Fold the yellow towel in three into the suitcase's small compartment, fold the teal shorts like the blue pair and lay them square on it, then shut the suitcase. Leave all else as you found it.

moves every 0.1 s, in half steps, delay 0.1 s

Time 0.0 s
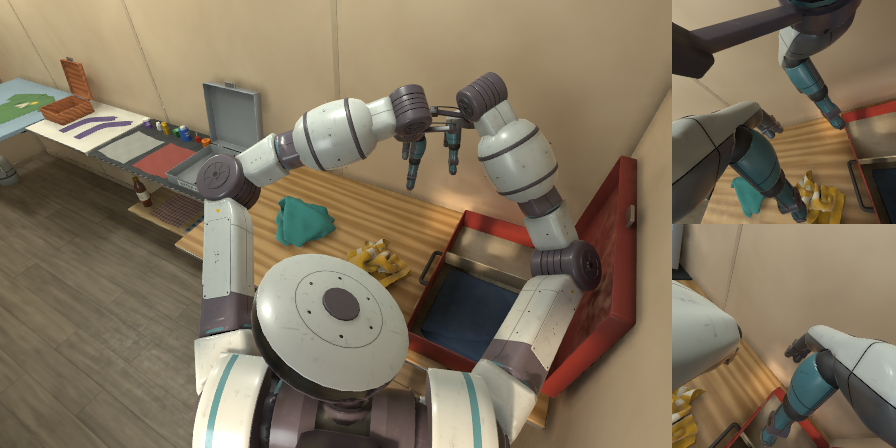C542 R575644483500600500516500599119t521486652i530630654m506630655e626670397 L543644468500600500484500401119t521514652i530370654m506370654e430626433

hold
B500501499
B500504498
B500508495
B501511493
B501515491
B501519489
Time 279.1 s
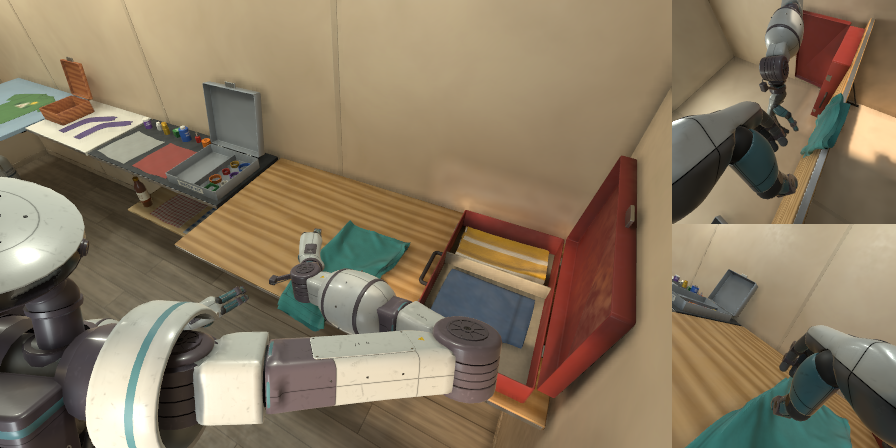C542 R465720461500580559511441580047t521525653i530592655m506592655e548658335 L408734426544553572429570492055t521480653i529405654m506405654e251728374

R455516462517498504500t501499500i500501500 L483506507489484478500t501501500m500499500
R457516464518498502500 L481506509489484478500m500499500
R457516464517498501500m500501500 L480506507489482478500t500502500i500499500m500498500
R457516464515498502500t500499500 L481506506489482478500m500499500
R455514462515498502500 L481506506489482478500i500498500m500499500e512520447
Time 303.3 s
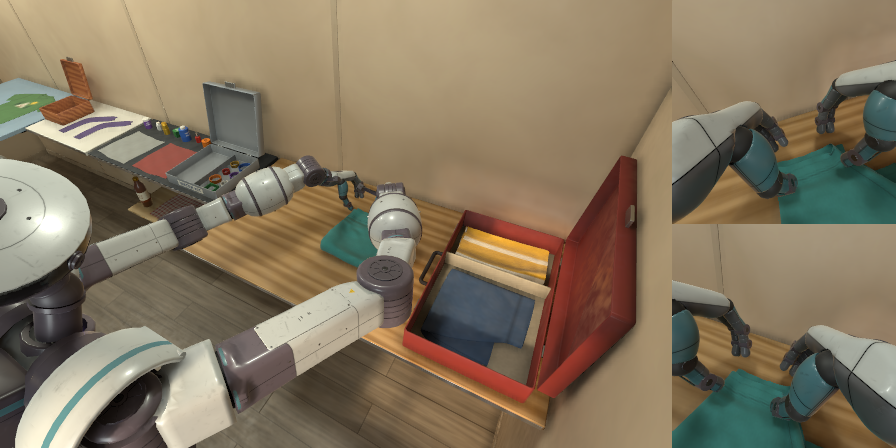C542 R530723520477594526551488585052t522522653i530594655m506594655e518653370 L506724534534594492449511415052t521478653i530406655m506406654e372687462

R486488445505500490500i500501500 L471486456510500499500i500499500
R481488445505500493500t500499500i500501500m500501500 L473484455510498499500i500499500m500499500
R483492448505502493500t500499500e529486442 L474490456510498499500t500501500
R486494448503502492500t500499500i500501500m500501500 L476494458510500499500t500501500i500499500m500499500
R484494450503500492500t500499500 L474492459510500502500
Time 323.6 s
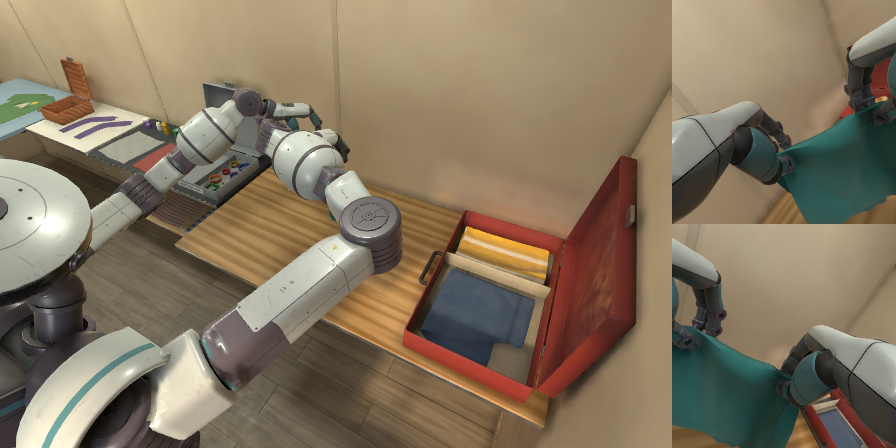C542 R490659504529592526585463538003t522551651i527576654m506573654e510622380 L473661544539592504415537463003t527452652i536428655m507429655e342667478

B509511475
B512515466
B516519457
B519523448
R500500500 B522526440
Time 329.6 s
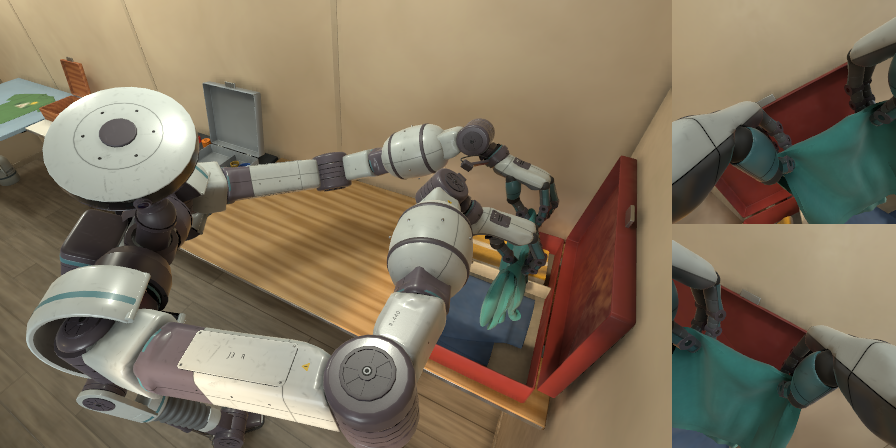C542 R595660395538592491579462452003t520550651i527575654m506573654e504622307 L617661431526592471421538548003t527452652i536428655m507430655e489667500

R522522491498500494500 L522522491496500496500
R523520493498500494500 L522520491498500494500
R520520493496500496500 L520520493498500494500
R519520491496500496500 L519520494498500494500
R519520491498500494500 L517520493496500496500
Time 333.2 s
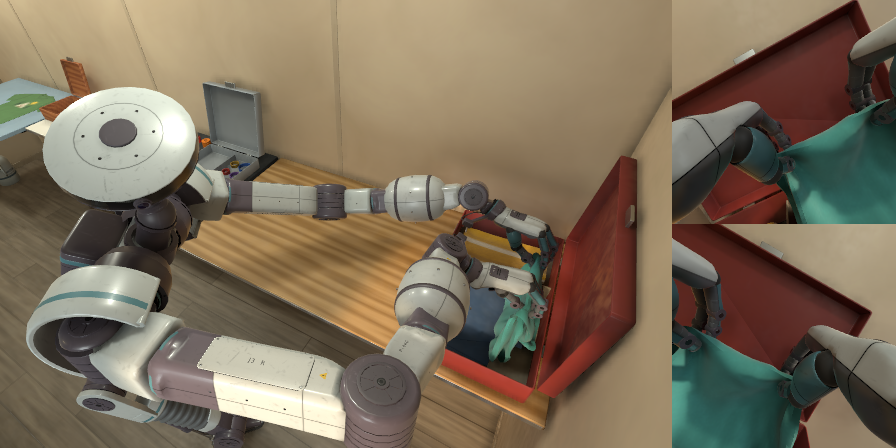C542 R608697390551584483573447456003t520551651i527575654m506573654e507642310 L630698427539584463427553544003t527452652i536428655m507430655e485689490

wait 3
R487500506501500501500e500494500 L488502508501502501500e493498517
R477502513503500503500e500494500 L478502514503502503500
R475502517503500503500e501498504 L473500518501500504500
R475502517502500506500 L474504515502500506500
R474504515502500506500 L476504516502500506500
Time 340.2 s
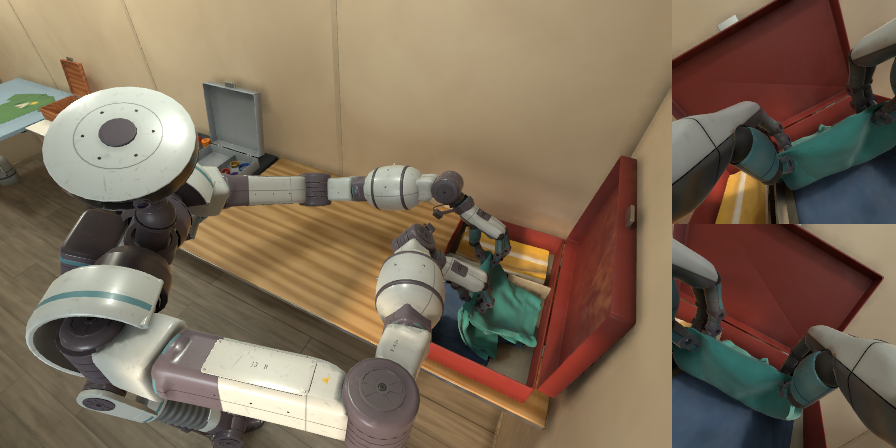C542 R581712406527596498583475450003t520550651i527575654m506573654e507650312 L603713443515596477417525550003t527452652i536428655m507430654e472691511

R481524512505500509500 L481522512505500509500
R481524512505500509500 L482522510505500509500
R481522512506500510500e500508503 L482522510505500509500t499467485
R482522510506500510500 L482522510506500510500
R482524510505500509500 L482522510506502510500
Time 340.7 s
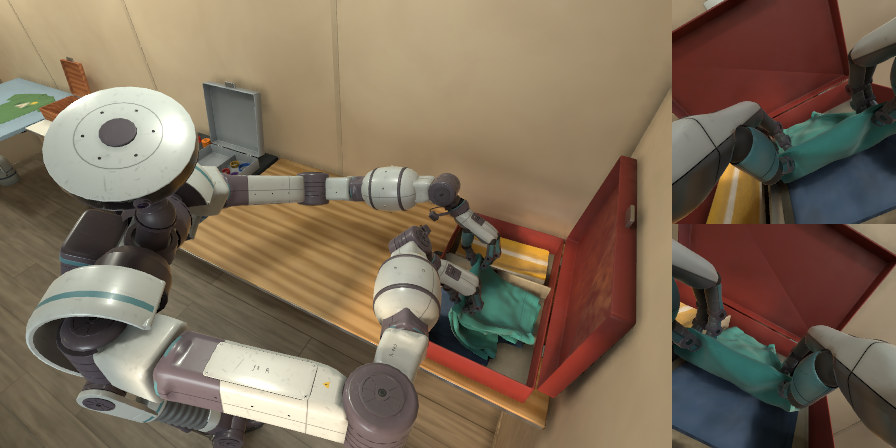C542 R576717409520598502585484449003t520550651i527574654m506573654e507653312 L598719446508598481415516551003t527452652i536428655m507430654e470691513

R484524509505500509500 L485524510506502510500i493524490
R488522508506502510500 L488522508505500509500e502492506
R490522506506502510500 L488520508505500509500i496525489
R488522508505500509500 L488522508506500510500i501526489
R490520506505500509500 L490522506506500510500
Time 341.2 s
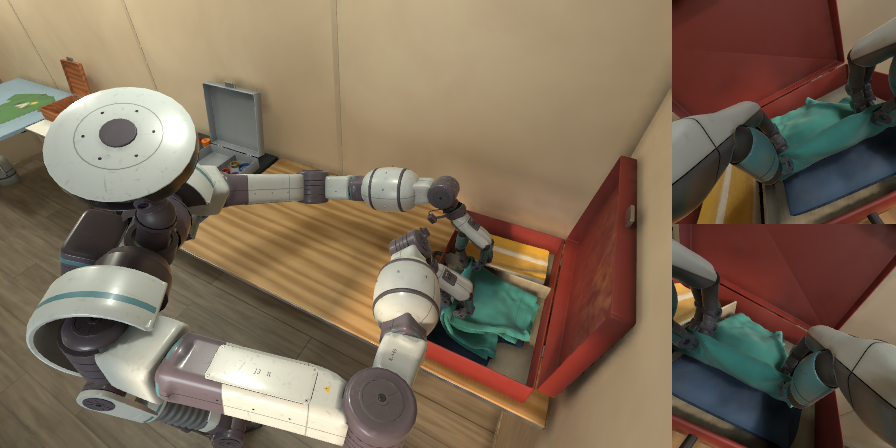C542 R571725412510599508585495448003t520550651i527574654m506573654e506658312 L594726449498599487415505552003t527453652i534428655m507431654e471690514

R490520506505500509500e497508497 L491520505505500509500m500512494
R493512504504500504500 L493512504t499465484i490521490
hold
R499500499
L500498500t501465484i493523490
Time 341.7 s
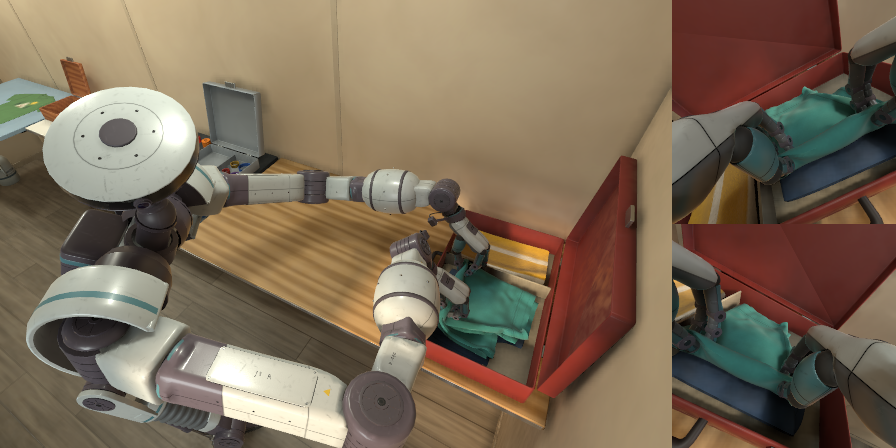C542 R570727413507599510586500448003t520550652i527574654m506573654e506659312 L592729450494599489414500552003t525453653i536430655m506431654e471690514

hold
hold
hold
hold
R497506503 L496506501
R494512505 L493512504
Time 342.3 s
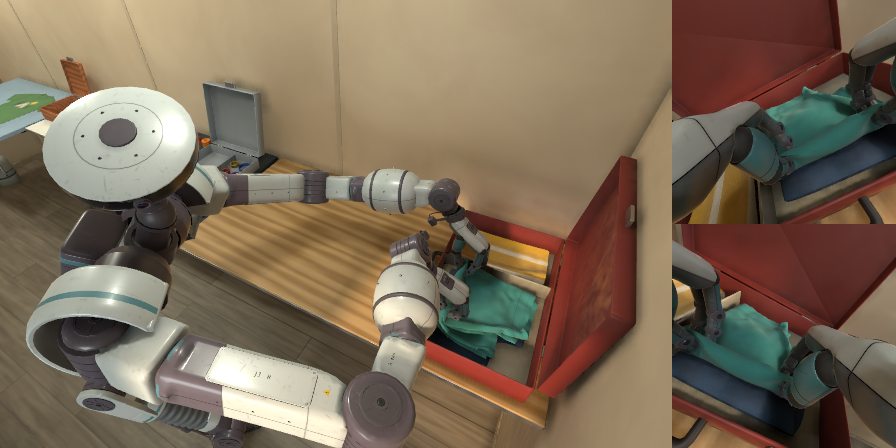C542 R569728413507599510586500448003t520550652i527574654m506573654e506660312 L592729450494599489414500552003t526454653i539431655m506431654e471690514

R491514505 L493514507
R491512505 L494512505
R493512504 L493512504
R494510502 L494512502
R496510504 L494510502
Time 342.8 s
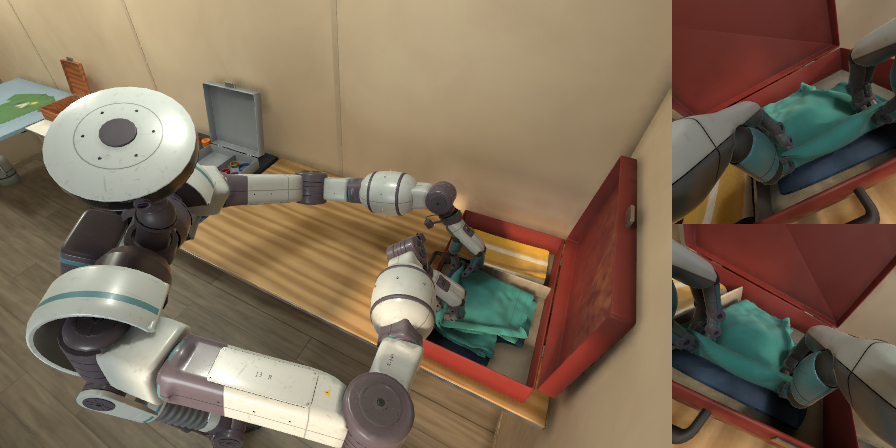C542 R568732414507599510586500448003t520550652i527574654m506573654e506662313 L590733451494599489414500552003t526454653i539431655m506431654e469692515

R496510504 L496510504
R497506503 L497506503
R499502501
hold
hold
hold
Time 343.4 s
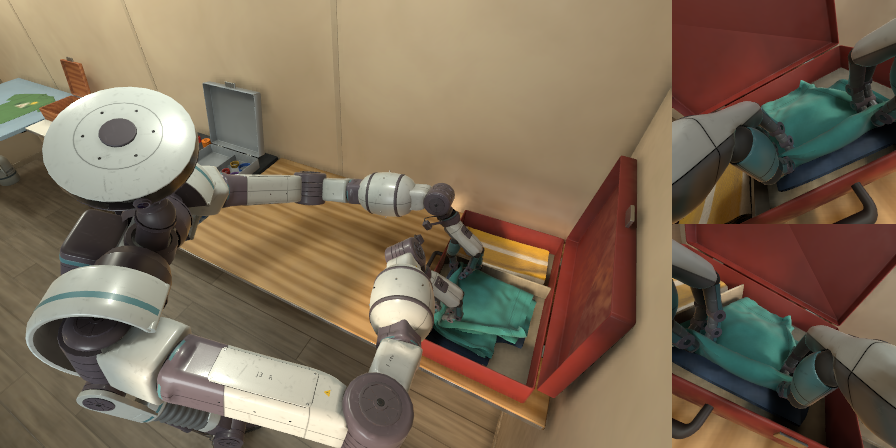C542 R567733414507599510586500448003t520550652i527574654m506573654e505663313 L589734452494599489414500552003t526454653i539431655m506431654e468693515

hold
L499502501
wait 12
Rt506530486i502477491
Rt505524490i502481493m500490496 Lt500470488i490518492m501510496
Rt504520493i501484495m500492497 L500498500t497485495i491510496m500504498
Rt502515495i499487496m500494498 L501498499t497501500i495499499m500496500
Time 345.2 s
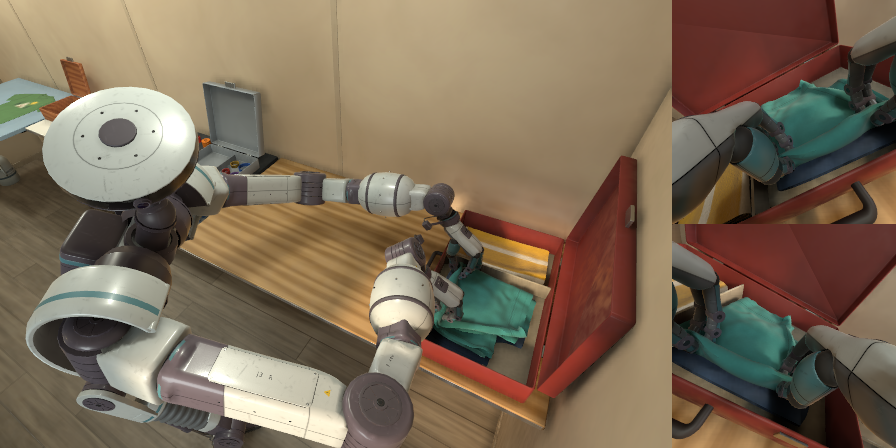C542 R567733414507599510586500448004t521549652i531573654m506573654e505663313 L589734452494599489414500552004t523454653i531429655m506431654e468693515

R501498499t501505498i499494498m500497498 Lt498504500i498497499m500495500
Rt500495501i499500500m500500499 Lt499504500i498496500m500496500
Rt500494501i500501500m500501500 Lt499503500m500498500
Rt501495501 Lm500499500
Rt501497500i500501500 Lt499502500i500499500m500499500
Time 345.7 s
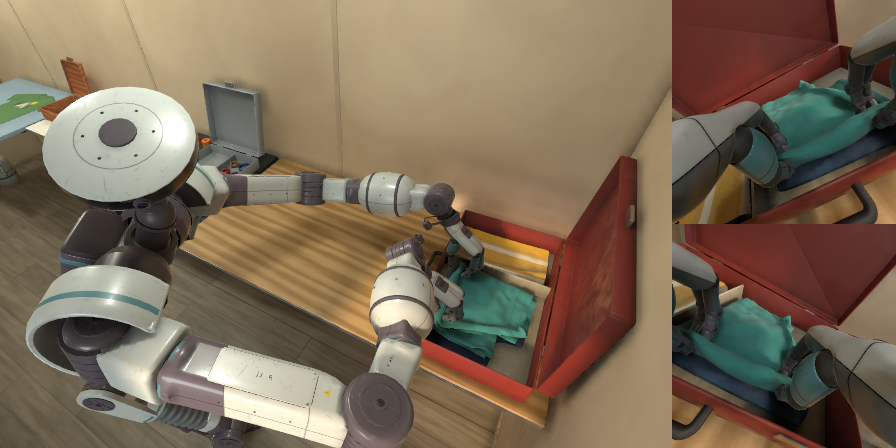C542 R567733414506599510586500448011t521543653i530574655m505574654e505663313 L589734452494599489414500552014t522460653i529425655m506425654e468693515

Rt501495500i500503500m500503500 Lt499503500i501498500m500498500
Rt500495500 L501500499
Rt500498500
Ri500501500 Li500499500m500499500
R501500499t500499500i500503500m500503500 Lt500503499i500497500m500497500
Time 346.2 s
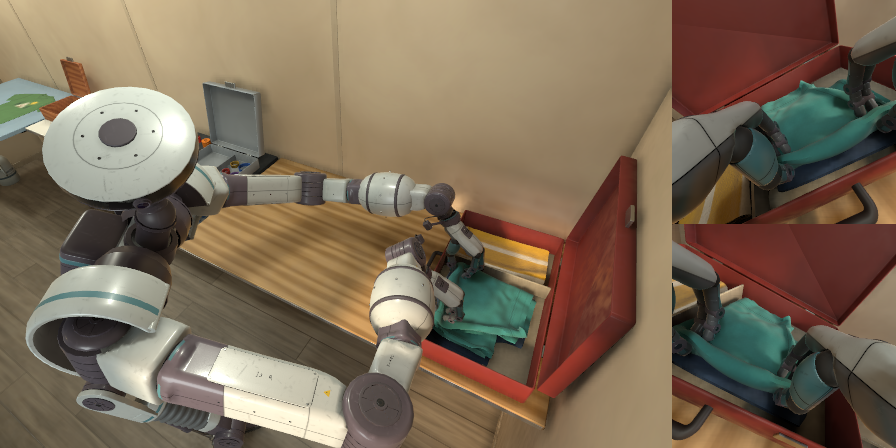C542 R567733414506599510586500448019t522537653i530577655m505577655e505663313 L589734451494599489414500552020t521463653i530423655m506423654e468693515

L501498501
Lt501501500
Lt501500500i500498500m500498500
Rt500497500i500503500m500503500 L501500499t500501500i500497500m500497500
R503498500
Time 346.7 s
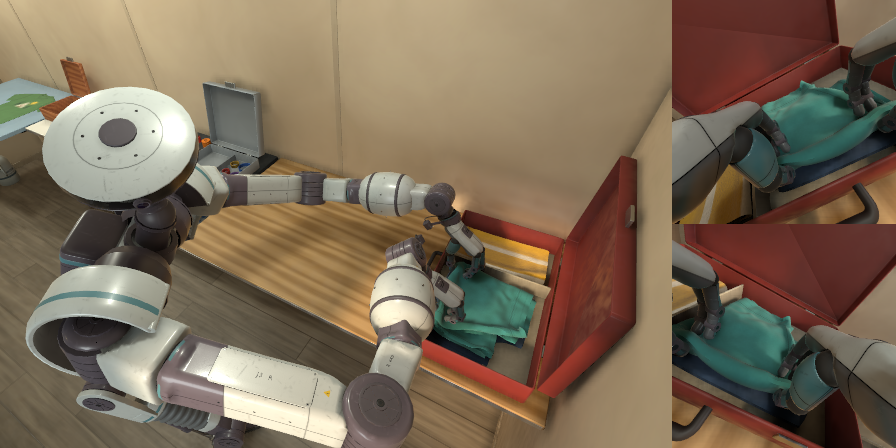C542 R567733414506599510586500448026t521534653i530581655m505582655e505663313 L590734451494599489414500552028t521466653i530418655m506418654e468693515

Ri500503500
Rt500500499i500501500 Lt500501500i500499500m500499500
Rt500497500i500503500m500503500 Lt500503500i500497500m500497500
Ri500503500 L501498499
hold
hold
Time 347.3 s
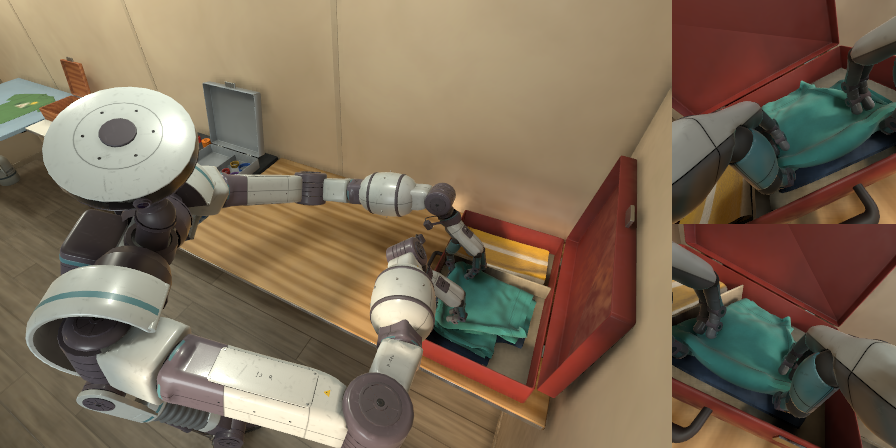C542 R568732414506599510586500448034t521531653i530586655m505585655e505663313 L590734451494599489414500552035t521470653i530415655m506414655e469693515

R501500499t500497500i500503500m500503500 Lt500503500i500496500m500497500
hold
Rt500497500 Lm500497500
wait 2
Lt500501500
R500498500t501497500i500503500m501504500 L501500499t500503500i500497500m500497500
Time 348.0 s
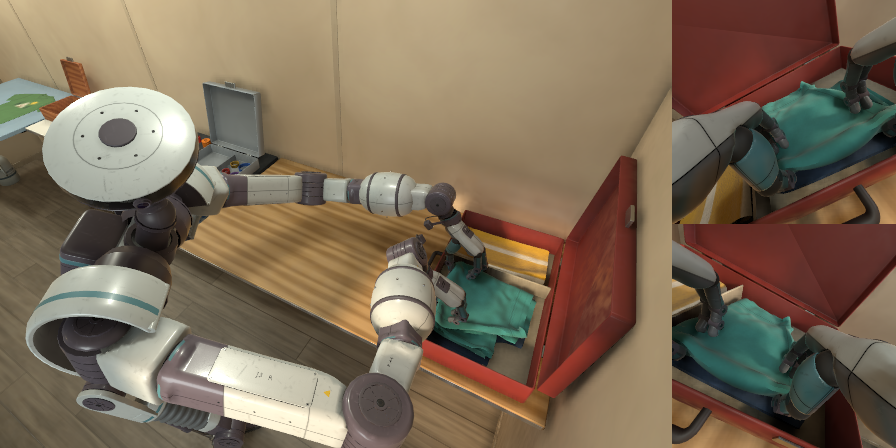C542 R568732414506599510586500448041t521527653i530589655m505588655e505663313 L590734451494599489414500552042t521473653i530411655m506411655e469693515

hold
hold
Rt500500499m500499500
R500498500t500498500i500502500m500501500 L499496501t501502500i500499500m500499500
R499494501t500499500i500501500m499500500e503490500 L497494503t501501500
R494490502t500498500i500502500m500503500 L496490504t500502500i500498500m500498500
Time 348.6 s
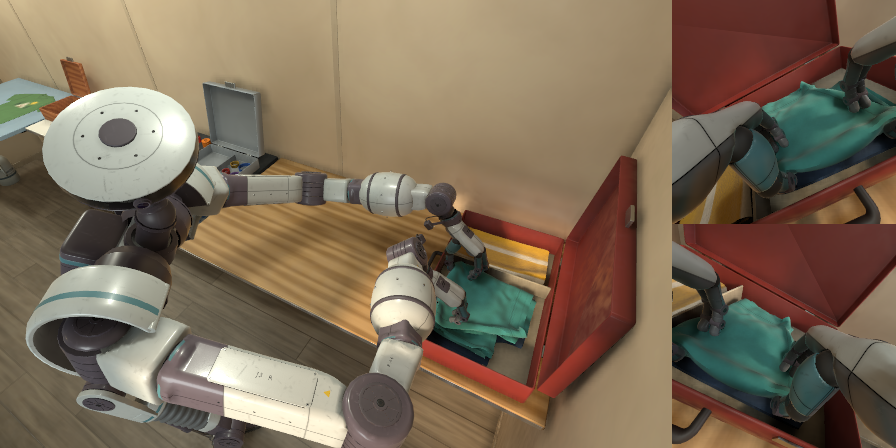C542 R568732414507599510586500448048t521523653i530592655m506592655e506662313 L590733451494599490414500552049t521476653i530407655m505407655e469693515

R493488504i500501500m500501500 L493488504i500499500m500499500
R494486505499500499500t500498500i500502500m500502500 L493484504499500499500t500502500i500498500m500498500
R493486504t500499500i500501500 L493486504i499500500m500499500
R491482505497500497500t500497500i500502500m500503500 L493484507497500497500t500503500i500498500m500498500
R490478506497500497500t500499500i500501500m500501500 L490478506t500501501i500499500m500499500
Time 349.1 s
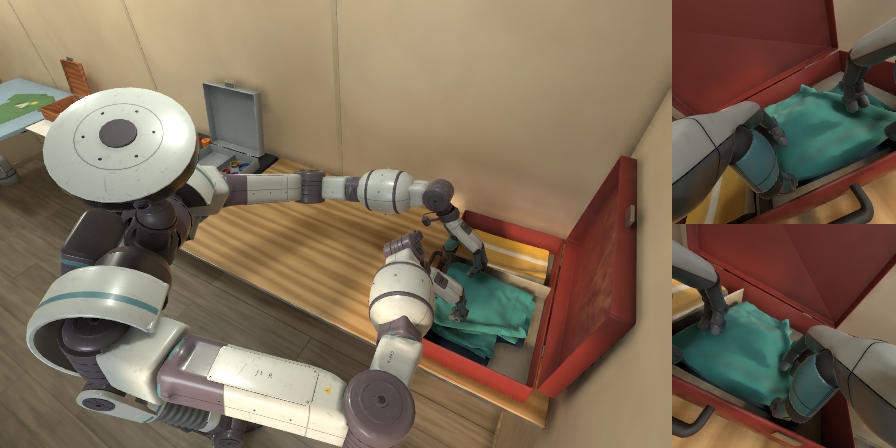C542 R566728415508599510586498448052t521522653i530594655m506594655e506660313 L588730452495599489414501552052t521478653i530406655m505405655e467692518

R488478508497500497500t500497500i500503500m500503500 L490476506497500497500t500503501i500497500m500497500
R490478506497500497500m500502500 L490478506499500496500t500502500
R494484505 L493486504
R499494501499500499500 L497494503499500499500
L500500500
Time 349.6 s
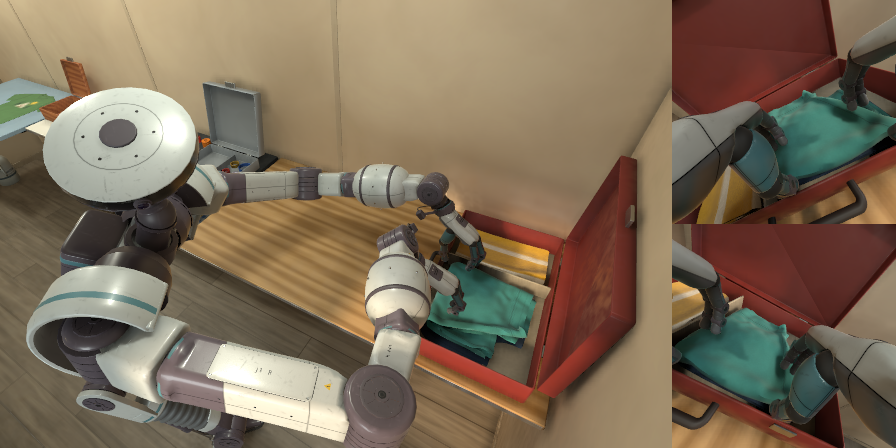C542 R564723416511599508586495448058t521519653i530597655m506598655e507658314 L586724454498599487415505552058t521481653i530403655m505402655e464692521

hold
hold
hold
R493474501499498499500t500499500i500501500m500501500e502480496 L497476500497500497500t500499500m500501500
R486450502499496496500e502466493 L497452503493500493500i500501500
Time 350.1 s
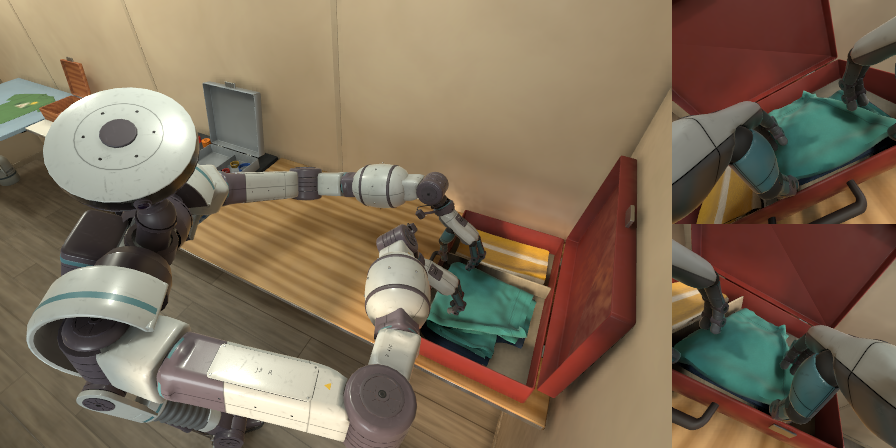C542 R563722416511599507586494449058t521519653i530597655m506598655e507657314 L586723453499599486415506552058t521481653i530403655m505402655e464692521

R483440502499496496500t500498500i500502500m500502500e501464489 L496438504494500490500m500502500
R479446500497494497500m500501500 L496442501494500490500t500498500i500502500
R473458500496492498500t500498500m500501500 L502446493492500485500t500496500i500502500
R468474497495490497500i499501500m500501500 L511450485491500481500t500499500m500502500e492498509
R466480495496490496500t500498500i499502500m500502500 L514454482491498481500t500498500i500502500
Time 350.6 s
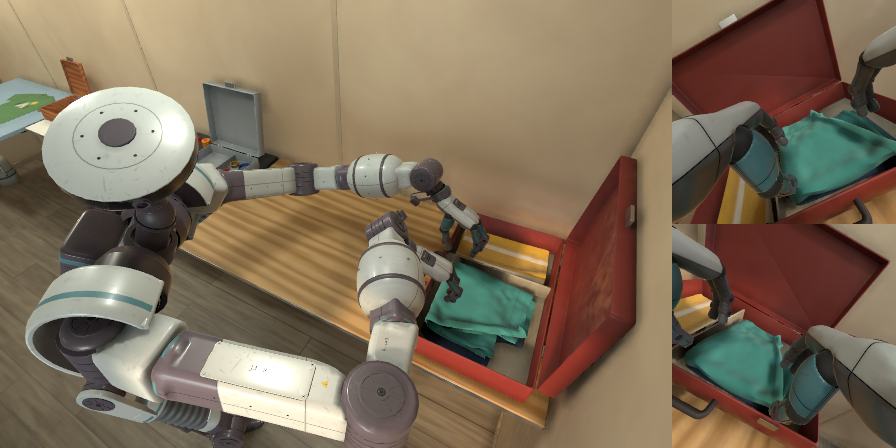C542 R556708416515599505589489456063t521516653i530600655m506600655e507650311 L587706451514597479417523550053t521478653i530405655m505405655e461690525

R463478495496490496500i500501500m500501500 L514450482490498480500t500494499i500505499m500503499
R461476495495490497500i500502500m500501500e498480489 L512450481487500479500t500499500i500501500m500501500
R462478496495488497500m500501500e497478484 L512450481489500478500t500496500i500504500m500502500
R465478497496488498500t501498500m500502500e496480487 L512450481490498480500t500501500i500500501m500501500
R465478494496490498500e496482487 L514452480490498480500t500498500i500502500
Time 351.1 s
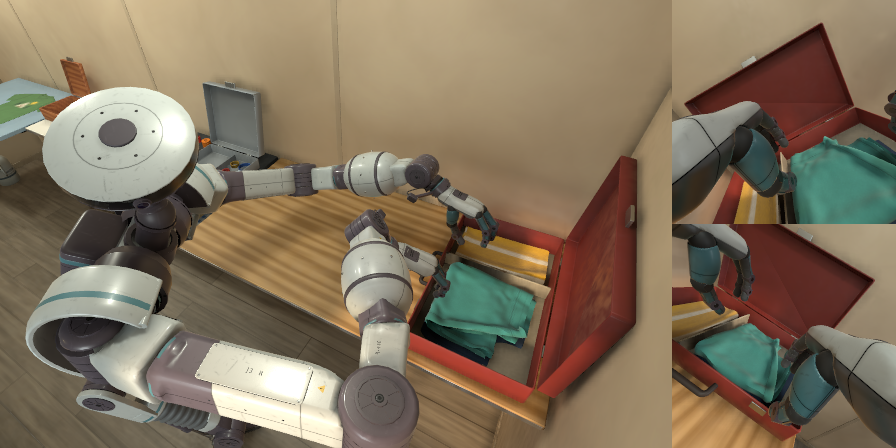C542 R547702415518598503592484465066t521515653i530602655m506602655e506645307 L591693447531591471422541547046t521475653i530409655m505408654e460691525

R466486495496490496500t500498500i500501500e496486487 L517456474489500478500t500501500i500499500m500501500
R470492497496488496500m500501500 L522454470489500478500t500499500i500501499m500501500
R472496496496488498500t500499500i500502500m500501500 L522456467489498478500t500498500i500502500
R473496494496490498500t500499500m500501500 L523458466489496478500t500495499i500505499m500501499
R473496494497490497500t500499500m500501500 L523456466489498478500t500501500i501500500m501500500
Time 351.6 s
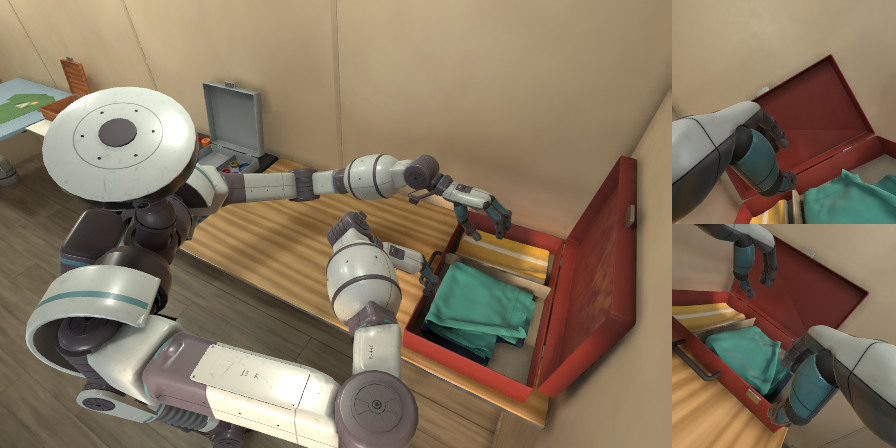C542 R538699413522597502595479477070t521513653i530603655m506603655e505642303 L599679437550578462433563540041t522472653i530413654m506409654e462695520

R473496497497488497500t500499500i500501500m500501500 L522456467487498477500t500497500i500502500m500502500
R473496497497488497500t500499500i500501500m500502500 L522458467487498477500t500501501i500499501m500500501
R472496496495488497500t500499500i500501500e496486490 L523458466489498478500t500501500i500499500m500499500
R473496494495490497500t500498500i500501500e498484491 L523456466490498477500t500497500i500503500m500501500
R473496494497490497500i500501500m500501500e495490488 L525458465490498477500t500499500i500501500m500502500
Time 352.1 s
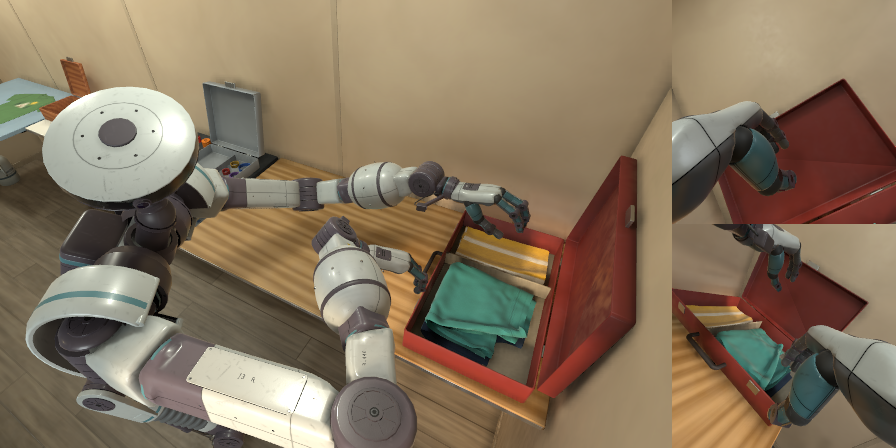C542 R530698411526597501596475488073t521511653i530605655m506605655e504640300 L606666428566561456448579532039t522471653i530413655m506410654e466700512

R476500497497490497500i500502500m500501500 L528464462489496478500t500499500i500501500m500501500
R480500499497490497500t500499500 L532464461487496479500t500501500i500499500m500502500
R480506499497490497500t500499500m500502500 L532474461488498481500
R482504498499490496500t500499500i500501500 L534468459489498478500
R482502498499490496500t500498500i500501500 L532470458489498478500m500501500
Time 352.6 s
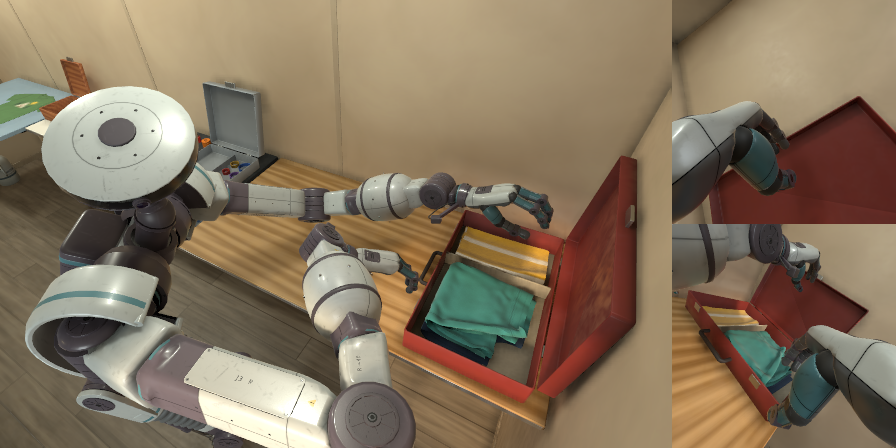C542 R525699411529596501596471498077t521510653i530607655m505607655e503639298 L615655417577542451464591522039t521471653i530413655m506412654e473702500

R482502498499490496500i500501500 L532470458488496481500t500499500i500501500
R482502498499490496500t500498500i500502500m500501500 L534468459488496481500t500497500i500503500
R482504498497492497500e499492496 L534470457490498480500t500499500i500501500
R485502498497494497500 L539478460490498482500i500499500
R489502499499494499500 L545484463492500488500t500501500
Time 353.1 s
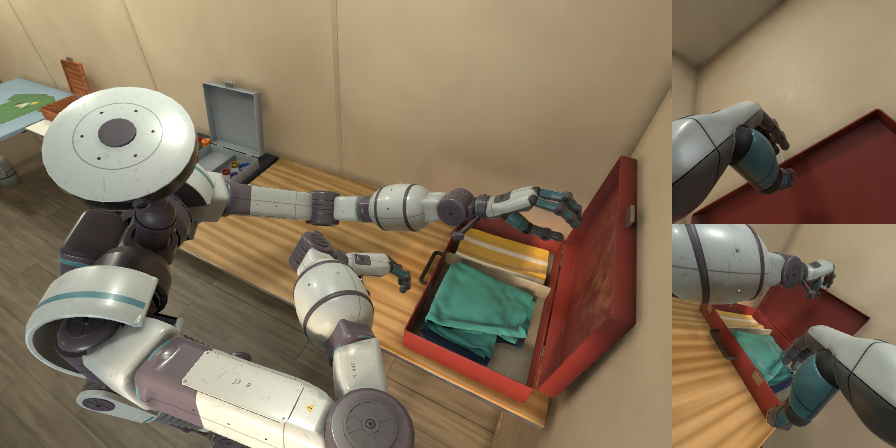C542 R521699410533594502594467505080t521508653i530608655m505608655e502639296 L624648406583525450479597513036t522470653i530414655m506413654e482695491

R493500498500494497500 L549486462494500490500
R495500497 L547486466495500491500
R496500498500498500500 L528494478
hold
R499500501 L500502503500498500500
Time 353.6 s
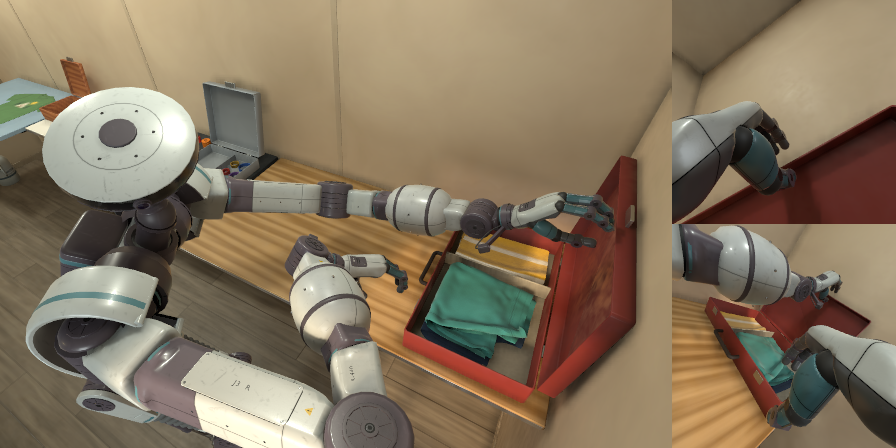C542 R519699410534594503594466508080t521508653i530609655m505608655e501639295 L633645400584518449485598509037t522470653i530413655m506413654e489684486

hold
hold
hold
hold
L501500499
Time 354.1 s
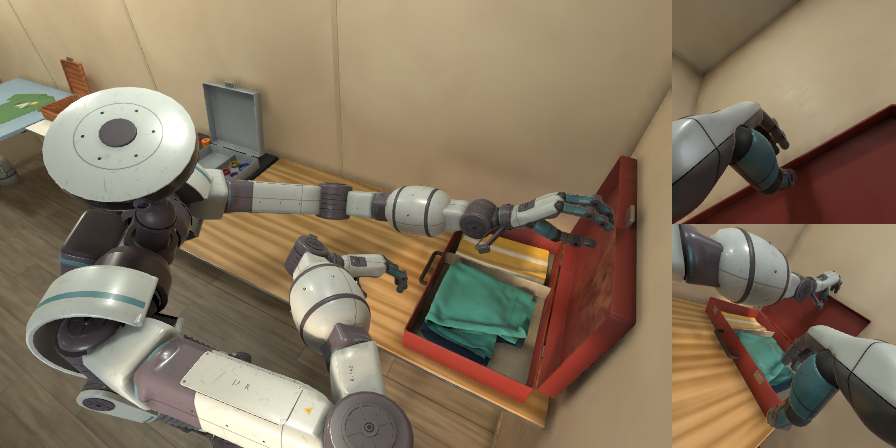C542 R519699410534594503594466508080t521508653i530609655m505608655e501639294 L634645400584518449485598509037t522470653i530413655m506413654e489685485

hold
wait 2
L509502492t500499500i500501500
L519502486t500495499i500504499m500501499
L525500483t499500500i500501500m500499500
L526500485t500496499i500503499m500502500
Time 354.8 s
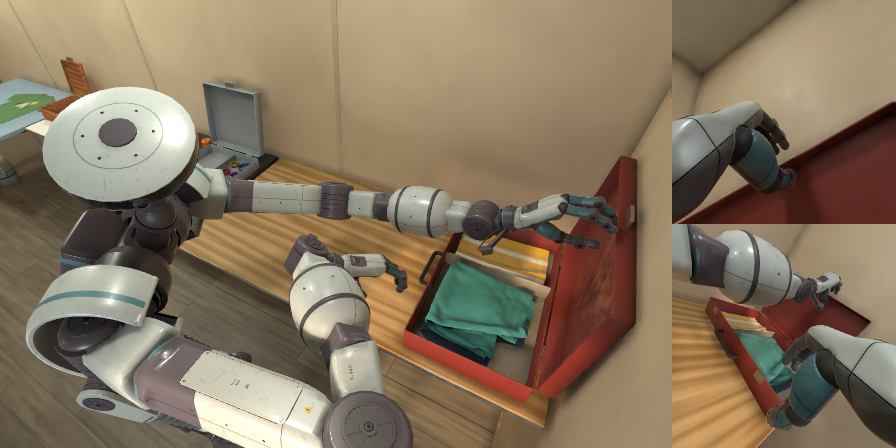C542 R519699410534594503594466508080t521508653i530609655m505608655e501639295 L636645398584517449485598509033t522468653i530415654m506413654e492681482

L525502486t500501501i500500501m500500501
L522500486t500498501i500503501m500504501
L516500488t500498500i500503500m500504500
L510498494t500499500i500502500m500502500
L504502496t500493499i500506499m500502499
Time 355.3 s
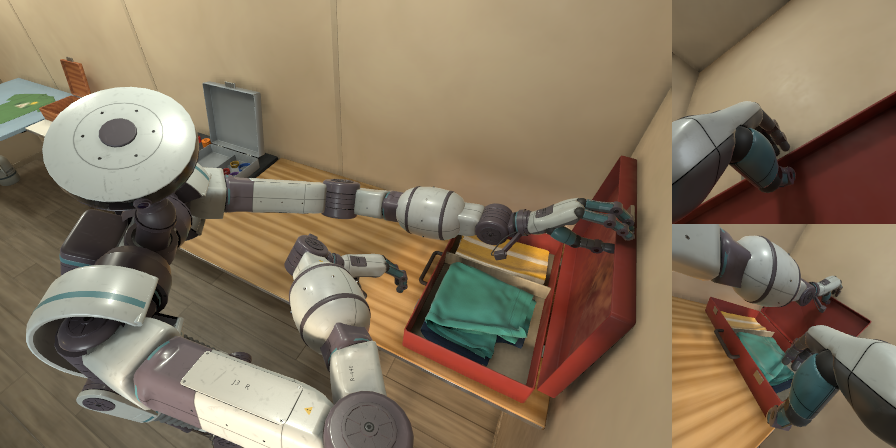C542 R519699410534594503594466508080t521508653i530609655m505608655e501639295 L642645394584517449485598509028t521466653i530418655m506417655e495676477

Lt500500501i500501500m500502500
Lt500499500i500502500
Lt501492498i500506498m500504499
Lt500497500i500503500m500502500
Lt500497500i500503500m500504500
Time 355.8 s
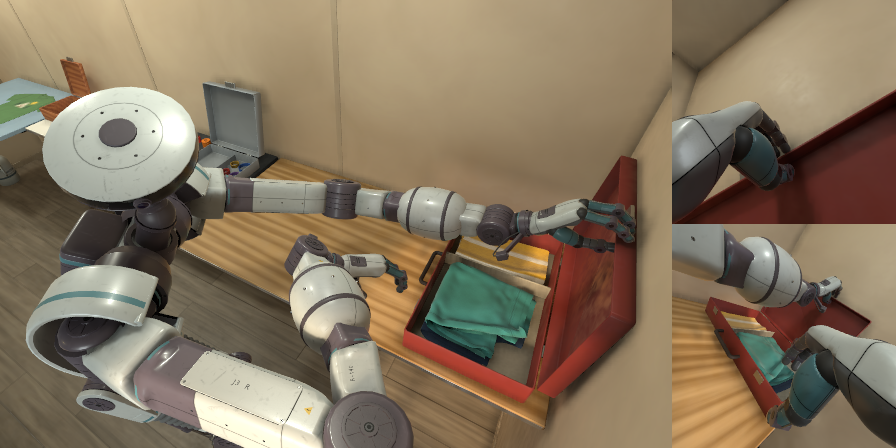C542 R519699410534594503594466508080t521508653i530609655m505608655e501639294 L643645394584518449485598509017t522460653i530424654m506421654e495676476

Lt499499501i500501501m500504501
Lt500497500i500504500m500505500
Lt500497500i500504500m500505500
Lt500496500i500504500m500505500
Li500504500m500505500
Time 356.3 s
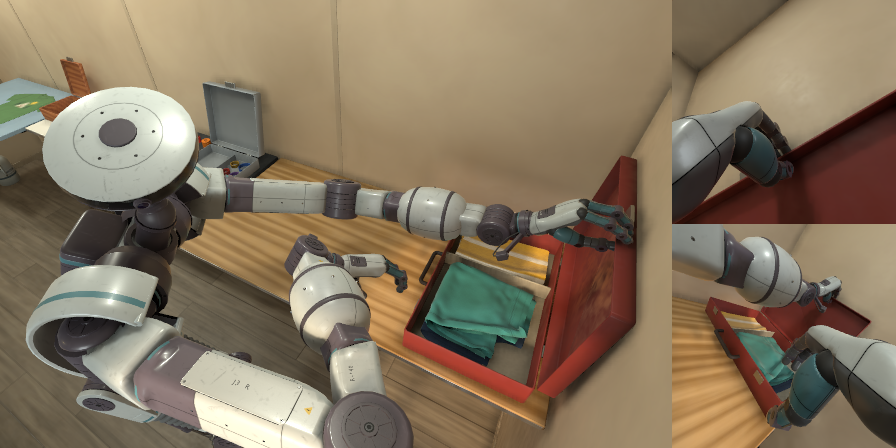C542 R519699410534594503594466508080t521508653i530609655m505608655e501639294 L643645394584518449485598509007t522456653i530429655m506428655e495676476

Lt500496500i500499500m500505500
Lt500496500i500499500m500500499
Lt500496500m500499499
Lt500495498i500505498m500504498
Lt502482493i499514495m500510497
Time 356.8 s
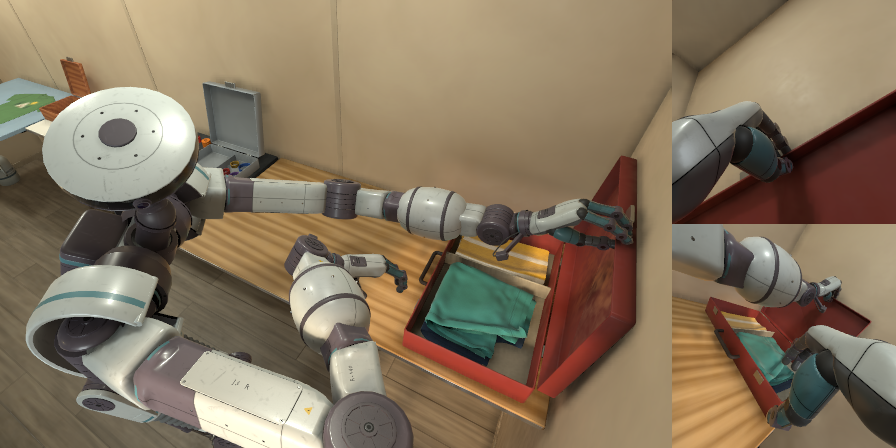C542 R519699410534594503594466508080t521508653i530609655m505608655e501639294 L643645394585517449485598509000t522451652i529431654m506430654e495676476

Lt503471486i499521491m501514494
Lt504467484i499522490m501514493
hold
Lm501513494
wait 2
L491500508
L481498514499500499500
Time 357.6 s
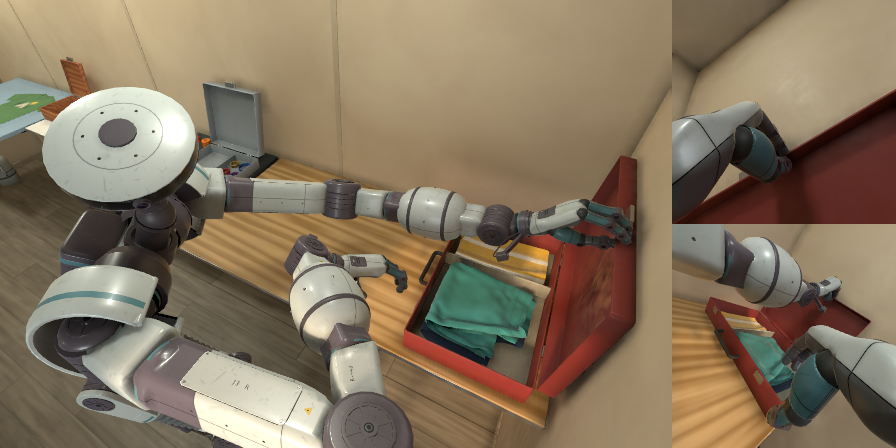C542 R519699410534594503594466508080t521508653i530609655m505608655e501639294 L642645394585517450485598509000t521450652i526431653m507431654e495676477

L479498516
L482498516
L484498515
L482500513497500500500
L481500514
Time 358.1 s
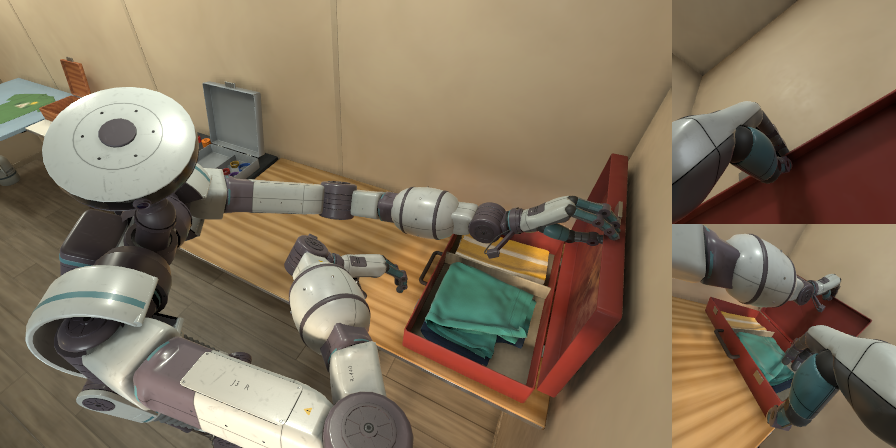C542 R519699410534594503594466508080t521508653i530609655m505608655e501639294 L636645397585516449487599508000t521451652i526432653m507431654e491682482

L479500516499500499500
L478500517
L478500517499500499500
L478502517
L478502517
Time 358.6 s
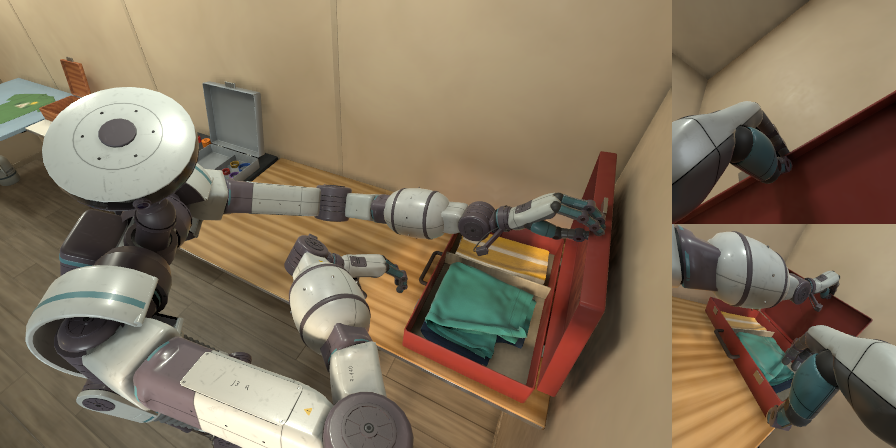C542 R519699410534594503594466508080t521508653i530609655m505608655e501639294 L630645401585513449489599507000t521451652i526432653m507431654e487688486

L479502519
L479502519
L479504519
L479504519
L479504519
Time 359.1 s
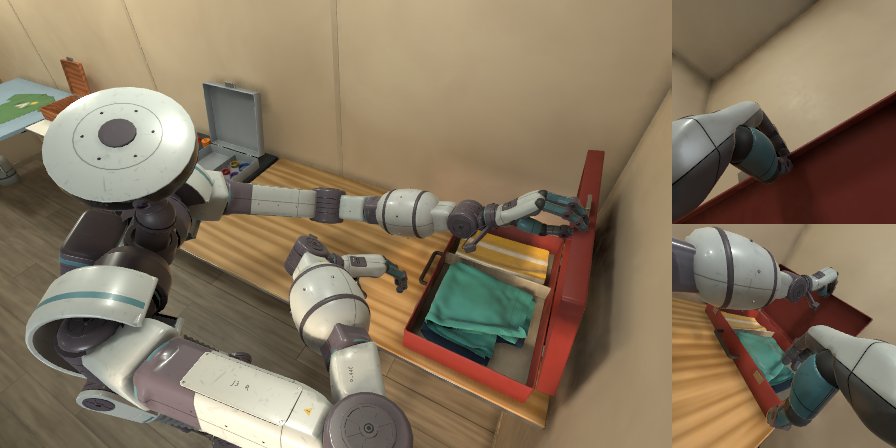C542 R519699410534594503594466508080t521508653i530609655m505608655e501639294 L624645404585513449489599507000t521452653i526432653m507431654e482694491

L479506519
L479506519
L479506519501500504500
L479506519t503465484i503519492
L479508519502502506500
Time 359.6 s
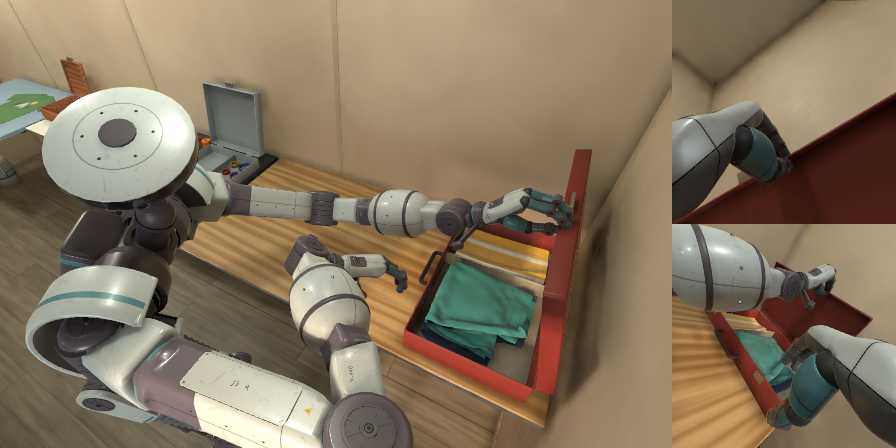C542 R519699410534594503594466508080t521508653i530609655m505608655e501639294 L618647408585513450489599507001t522454653i528433653m507431654e477700494

L482508516
L484506515501500507500t502463483i498516493
L485506513
L487506512504502507500
L492504509
